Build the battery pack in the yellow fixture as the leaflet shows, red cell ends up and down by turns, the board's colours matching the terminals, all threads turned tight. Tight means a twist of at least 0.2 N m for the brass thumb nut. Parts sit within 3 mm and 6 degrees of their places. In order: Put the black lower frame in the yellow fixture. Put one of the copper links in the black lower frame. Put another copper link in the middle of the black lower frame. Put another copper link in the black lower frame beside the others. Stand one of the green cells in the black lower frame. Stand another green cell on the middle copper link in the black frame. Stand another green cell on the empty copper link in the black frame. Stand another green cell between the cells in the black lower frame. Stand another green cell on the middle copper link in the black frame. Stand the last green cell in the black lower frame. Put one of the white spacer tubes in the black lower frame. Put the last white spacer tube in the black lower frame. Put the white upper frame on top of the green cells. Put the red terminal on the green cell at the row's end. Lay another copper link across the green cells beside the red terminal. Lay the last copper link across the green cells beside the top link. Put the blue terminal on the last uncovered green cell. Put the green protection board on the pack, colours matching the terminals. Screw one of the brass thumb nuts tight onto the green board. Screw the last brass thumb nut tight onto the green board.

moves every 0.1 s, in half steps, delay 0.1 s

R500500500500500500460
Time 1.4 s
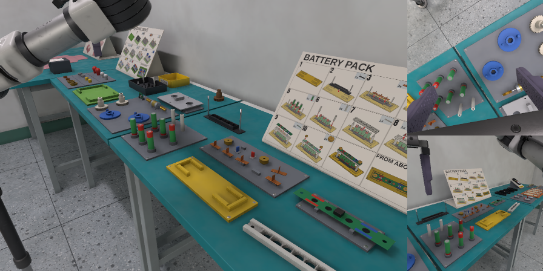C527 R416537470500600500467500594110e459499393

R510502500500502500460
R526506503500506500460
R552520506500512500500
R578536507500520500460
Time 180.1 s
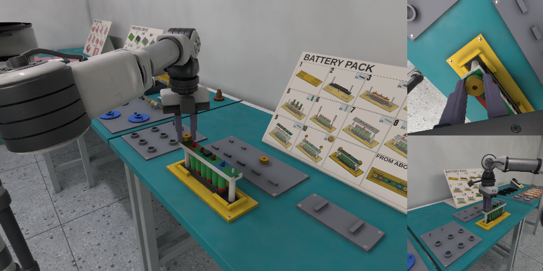C527 R486581404499600500599501513023e451526321

R501500503501604498500
R501500503501604498500
R501500503501604498500
R501500503502604496500
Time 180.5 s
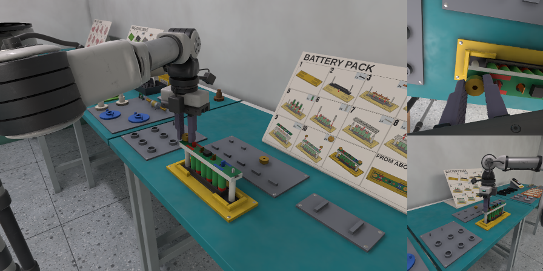C527 R486581404499600500579501439023e451521321

R504500502502602496500
R502500501501602498500
R502500501501604498500
R502500501501604498500e495480502
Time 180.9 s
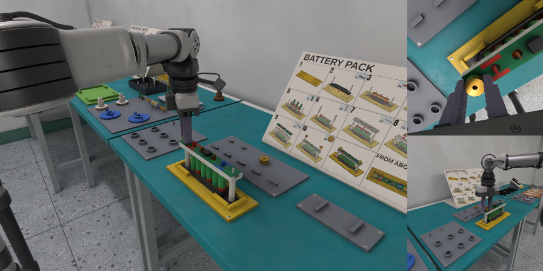C527 R486581404500600500514500401023e449516322

R502500501501604498500
R502500501501604498500
R502500501503604499500
R502500501503604499500
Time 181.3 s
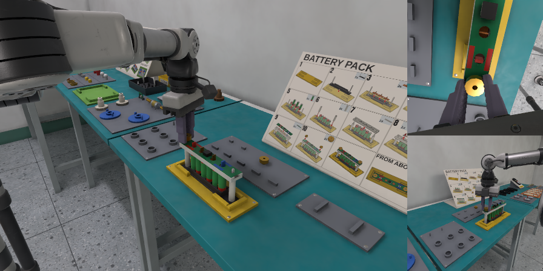C527 R486581404500600500440500420023e448510323

R503500499500604500510e498488504
R503500499500604500509
R502500501501598498500e497484505
R500500500501564498500
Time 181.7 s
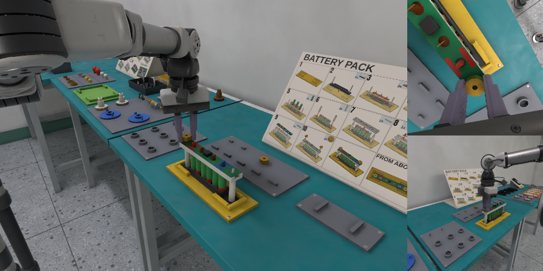C527 R486581404500600500401500485023e448506324

R500500500500518500500
R500500500500462500500
R500500500500418500500
R500500500500398500500
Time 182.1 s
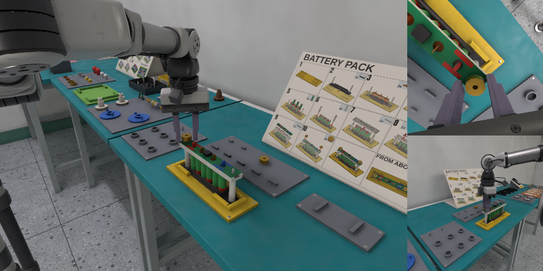C527 R487581404500600500402500483032e448505324

R500500500500396500500
R500500500500396500500
R501500498498396499500
R500500500500396500500e505532494
